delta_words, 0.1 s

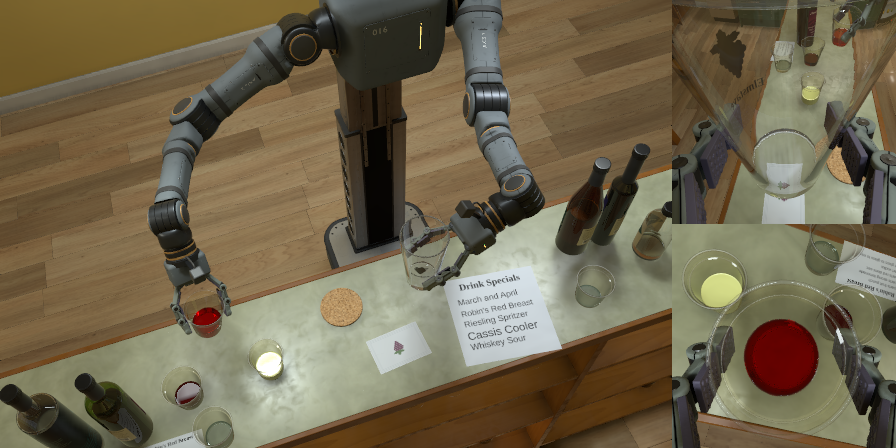R -365 1249 603, 20 80 -56, -85 -14 -50, 76. L 72 1111 629, -84 35 -41, -44 0 90, 70. Camera 2504, -6 83 55, 100 8 0

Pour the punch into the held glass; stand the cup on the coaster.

R right 54 up 40 near 6 tipnear 1 ccw 6 tipleft 2 close 1 L up 1 close 12
